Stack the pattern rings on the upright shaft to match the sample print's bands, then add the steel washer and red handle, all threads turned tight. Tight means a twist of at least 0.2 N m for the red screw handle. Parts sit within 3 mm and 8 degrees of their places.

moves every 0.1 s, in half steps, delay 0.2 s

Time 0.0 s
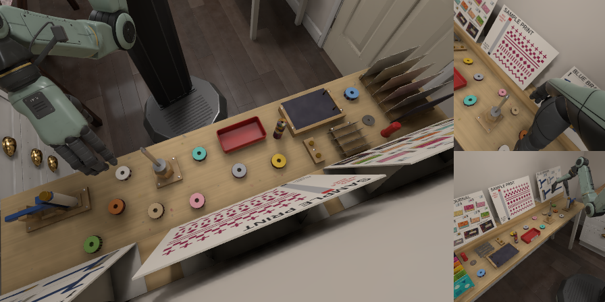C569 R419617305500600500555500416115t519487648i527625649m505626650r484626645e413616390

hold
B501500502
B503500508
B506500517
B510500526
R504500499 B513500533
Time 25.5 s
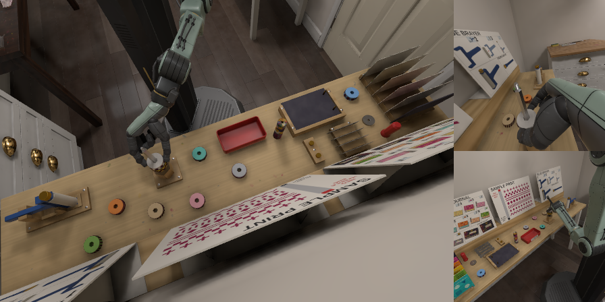C569 R440653305515570430402500479028t520523649i520587650m508554576r486552568e469627439

hold
R500500500t501509499i501491499
R500502500t500499500i500499500
Ri500501500
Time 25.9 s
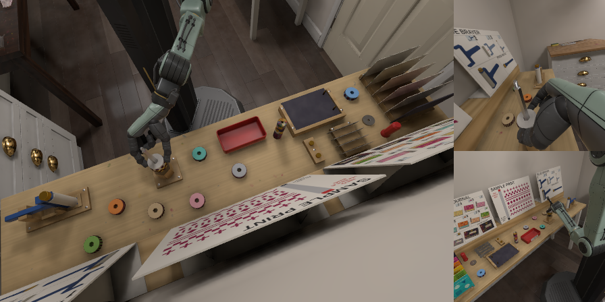C569 R440654305515570430402501479028t520523649i520587650m508554576r486552568e469627439

R500500500
Rt500499500i500501500
hold
Rt500495500i500505500m500500501r500500501
Rt500493500i500510500m500499506r500498505
Rt500493500i500510500m500498509r500497508
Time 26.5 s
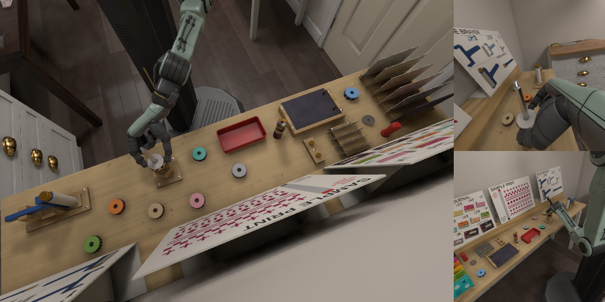C569 R440654305515570430402501479033t520520649i519590650m508554576r486552568e469627439

Ri500506500m500498509r500497508
Rm500500507r500499506
R499496508m500501505r500500504
R491490525t499500500
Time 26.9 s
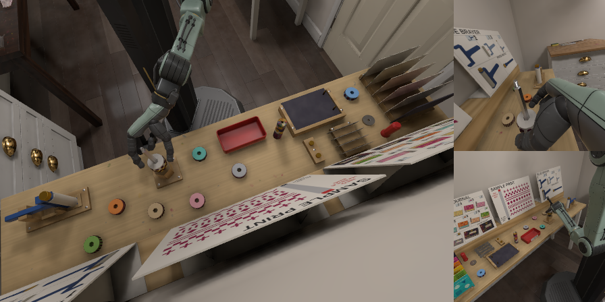C569 R440654305515570430402501479043t520513649i519599650m508552585r486549576e469627439

R477482537500502500500
R452474535
R429474514502504500500
R420482479
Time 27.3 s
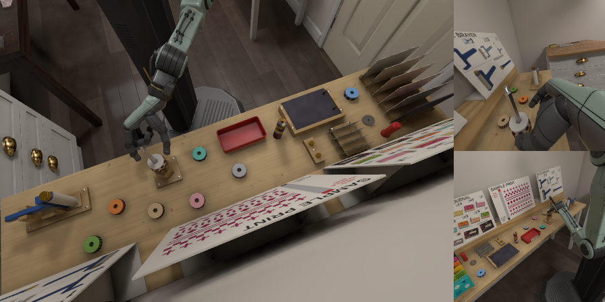C569 R436651311515570430402501480044t519513649i519599650m508553589r486549579e470626443

R420494448500504502500
R426508433
R435514426502504502500
R443520421
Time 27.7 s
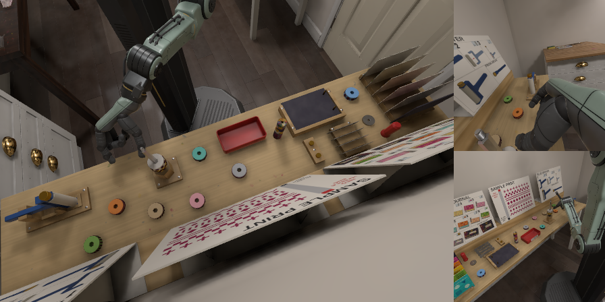C569 R419648304513570430402501482044t519513649i519599650m508553589r486549579e471627434

R448524418500504502500
R450528418500504502500
R454530415500504500500
R456532415500506500500
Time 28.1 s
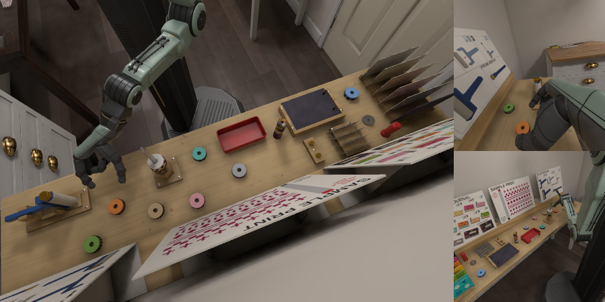C569 R406653287512571431401500483044t519513649i519599650m508553589r486549579e463627415

R458534417
R463534420502504502500
R468536426
R475536435
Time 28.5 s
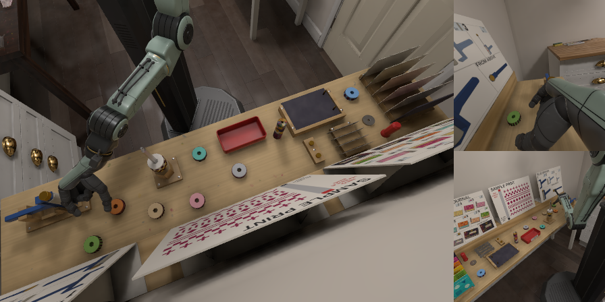C569 R395661268510571430401501486044t519513649i519599650m508553589r486549579e455622396

R478538442500504502500
R486534457
R496528472
R502520484
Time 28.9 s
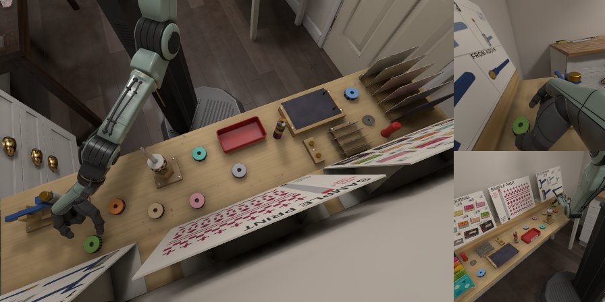C569 R389669254508572431401500488044t519513649i519599650m508553589r486549579e448614379

R501512492
R499506496
hold
R502500500
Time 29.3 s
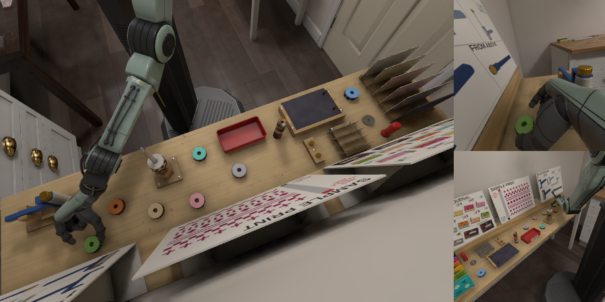C569 R388673251508572431401500488044t519513649i519599650m508553589r486549579e446610373

hold
hold
R501514496t500501500
R503526490t500504500i500496500
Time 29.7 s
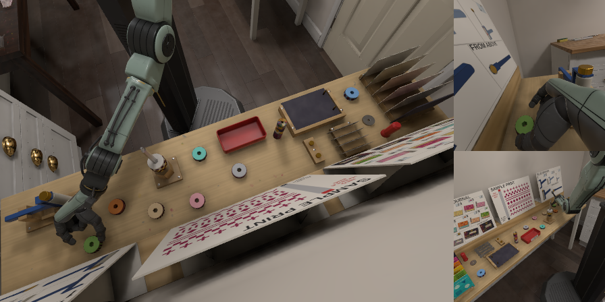C569 R389673251508572431401500489044t519513649i519599650m508553589r486549579e446610373

R502528488t500505500
R502524488t500505500i500495500
R503520494t500504500i500495500
R503512495t500504500i500495500
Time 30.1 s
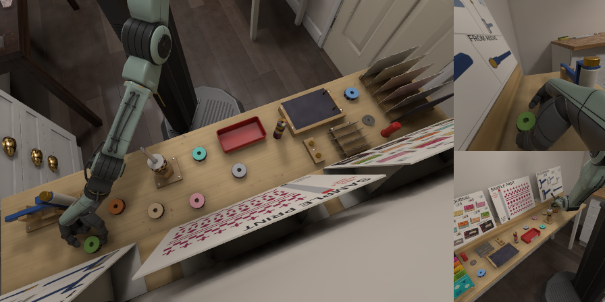C569 R389679248508572431401500488038t519517649i519595650m508553589r486549579e444606367

Rt500504500i500495500
R500502500502500500500t500504500i500494500
Rt500504500i500494500
Rt499504500i500494500
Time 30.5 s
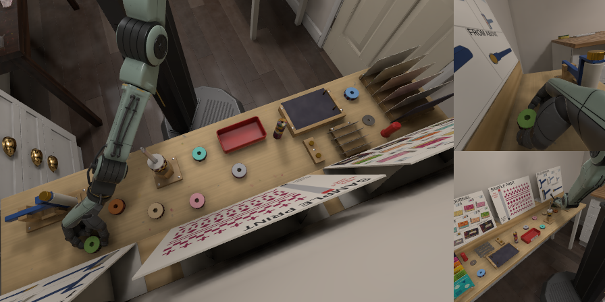C569 R389680247508572431401500488032t520520649i520590650m508553589r486549579e443604365

Rt499504499i500495499
Rt500511498i501489498m500500497r500500498
Rt500518497i502483496m500500496r500500496
hold
R500498502t501519497i503481496m500500496r500500497
R501480504m500500496r500500497
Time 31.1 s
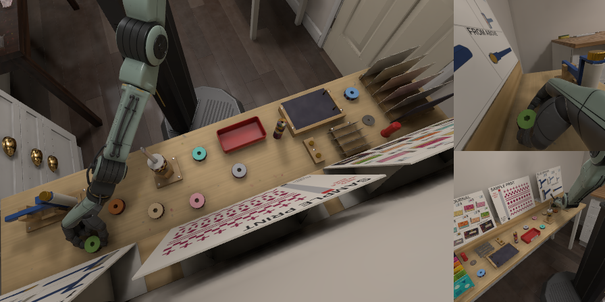C569 R389680248508572431401500488028t520522649i520587650m508553586r486549577e443604365

R503458506500496500500r500500497
R510444511500494500500m500500496r500501497
R516444516500494500500i502482496r500501497
R519444518498494500500t501519496m500500496r500501497
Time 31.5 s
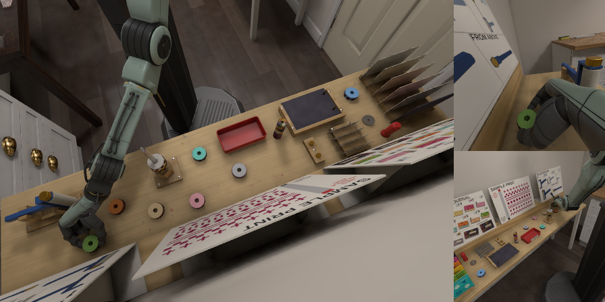C569 R390674249509572432401500487028t520523649i520586650m508553582r486549573e446609372

R521442523498494500500
R529438532500492500500m500501497r500501497
R533436538500490500500
R539432545498490500500
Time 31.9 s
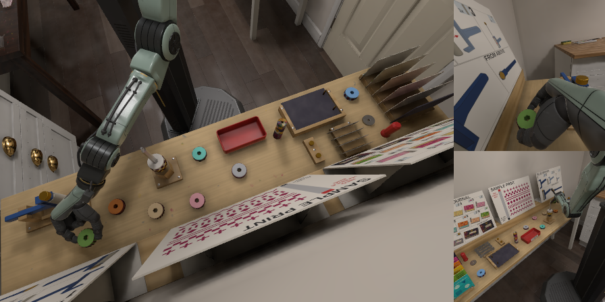C569 R395662254512572432402500482028t520523649i519586650m509553577r486550569e450616382

R545428550500490498500
R550428554500490498500
R550430556500490500500
R551434560500490500500
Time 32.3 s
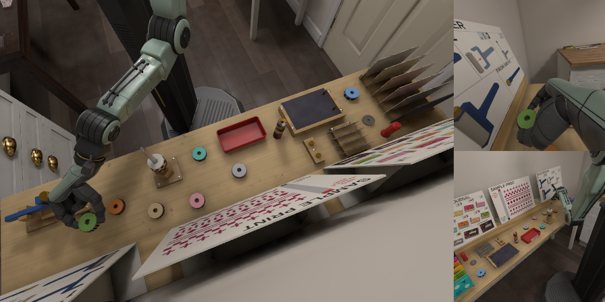C569 R403648263516572433403500476028t520523649i519586650m508554576r486551567e454621391

R553436561500488498500
R557440563500488500500
R559444565500490500500
R560452568500490498500
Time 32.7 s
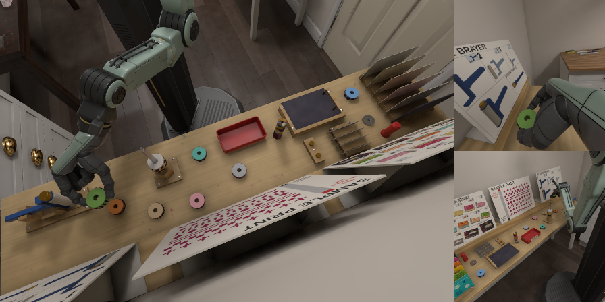C569 R417631278522572434405500468028t520523649i519586650m508554576r486551567e460625405

R562462570500488498500
R562476570500488500500
R557488565502490500500
R541498547502492498500
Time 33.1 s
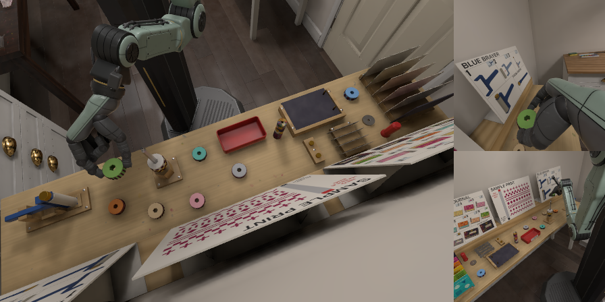C569 R429622292526572436408499462028t520523649i519586650m508554576r486551567e464627414

R526504529
R514506514500498498500
R507504507
R503502506500498500500
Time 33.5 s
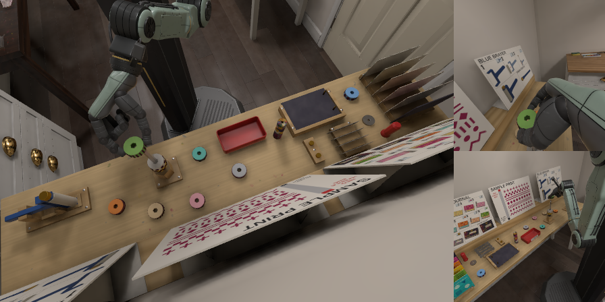C569 R439621303530572438410500457028t520523649i519586650m508554576r486551567e468628425

hold
R500500500
hold
hold
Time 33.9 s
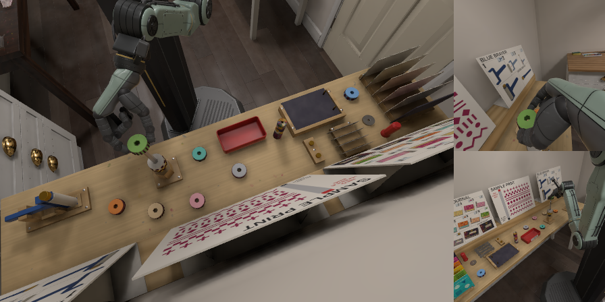C569 R440621304531572438410500456028t520523649i519586650m508554576r486551567e468627427

hold
R500506500
R500514500
R500522502
R500526502
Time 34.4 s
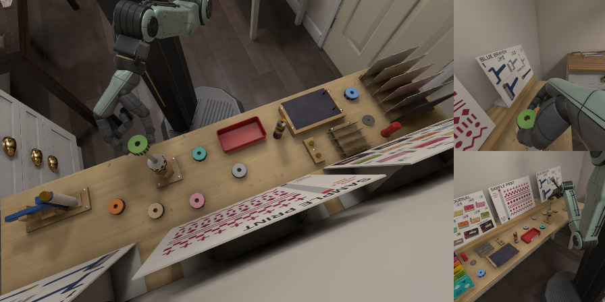C569 R440623304531572438410500456028t520523649i519586650m508554576r486551567e468627428

R500528500
R500528500
R500536500
R500550502
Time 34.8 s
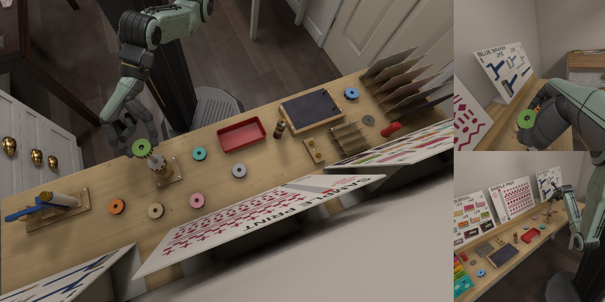C569 R440628304531572438410500456028t520523649i519586650m508554576r486551567e469627431

R500560502
R500566500
R500560500
R500546500
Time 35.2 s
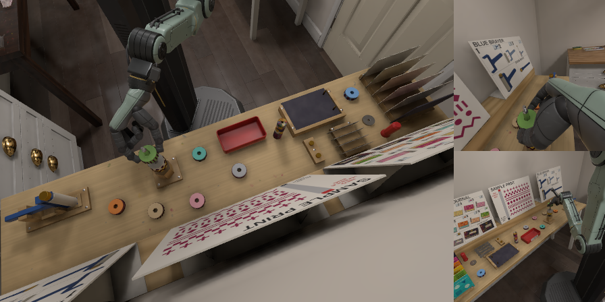C569 R440640304531572438410500456028t520523649i519586650m508554576r486551567e470627435

R500530502
R500516502
hold
hold
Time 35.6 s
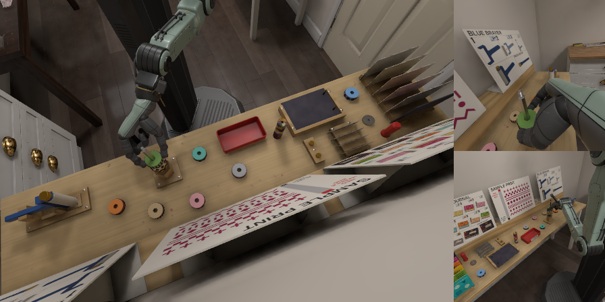C569 R440649304531572438410500456028t520523649i519586650m508554576r486551567e471627438

hold
R502502500t500510499i501491499
Rt500499500i500499500
Ri500501500
R500500500t500499500
hold
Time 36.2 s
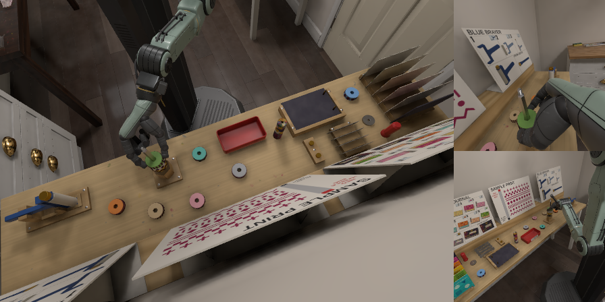C569 R440650304531572438410500456030t520521649i519588650m508554576r486551567e471627438

Rt500499500i500501500
Rt500495500i500505500m500500501r500500501
Rt500491500i500510500m500499506r500498506
Ri500510500m500498509r500497508
Rt499496500i500506500m500498509r500498508
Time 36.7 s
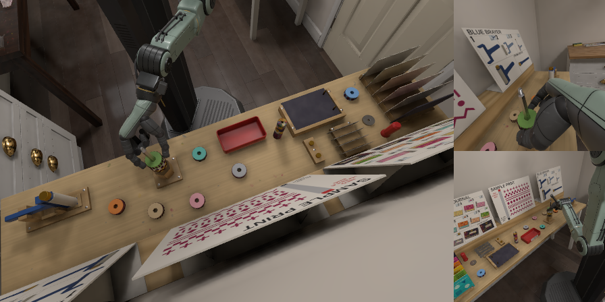C569 R440650304531572438410500456037t520517649i519594650m508554577r486550569e471627438

Rm499500507r500500506
R497496508500496500500m499500505r500500504
R489488526500490500500t500501500
R486482542500484500500
